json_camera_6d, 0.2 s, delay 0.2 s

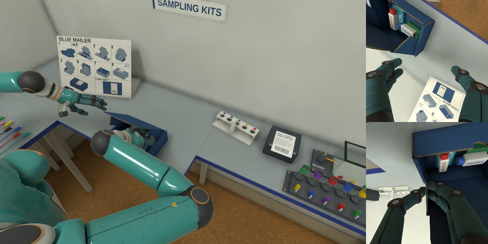R -132 57 785, 38 0 93, -84 -42 34, 0, tips 0 -8 145, 12 6 146, -12 6 146. L -376 -52 851, 52 34 79, -85 24 46, 100, tips 0 59 145, 12 -58 147, -12 -58 147. Base. Camera 724, -1 -69 -72
{"right": {"position": [-0.132, 0.057, 0.785], "rotation": [-0.386, 0.908, 0.161, -0.841, -0.418, 0.344], "gripper": 0.000, "thumb": [0.000, -0.008, 0.145], "index": [0.012, 0.006, 0.146], "middle": [-0.012, 0.006, 0.146]}, "left": {"position": [-0.376, -0.052, 0.851], "rotation": [0.030, 0.911, -0.412, -0.855, 0.238, 0.462], "gripper": 0.100, "thumb": [0.000, 0.059, 0.145], "index": [0.012, -0.058, 0.147], "middle": [-0.012, -0.058, 0.147]}, "base": [0.000, 0.000, 0.000]}

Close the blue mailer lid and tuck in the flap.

{"right": {"position": [-0.131, 0.059, 0.788], "rotation": [-0.386, 0.911, 0.148, -0.841, -0.413, 0.350], "gripper": 0.000, "thumb": [0.000, 0.015, 0.132], "index": [0.012, -0.010, 0.138], "middle": [-0.012, -0.011, 0.139]}, "left": {"position": [-0.354, -0.087, 0.866], "rotation": [0.195, 0.510, -0.838, -0.753, 0.625, 0.205], "gripper": 0.101, "thumb": [0.000, 0.060, 0.145], "index": [0.012, -0.059, 0.147], "middle": [-0.012, -0.059, 0.147]}, "base": [0.000, 0.000, 0.000]}
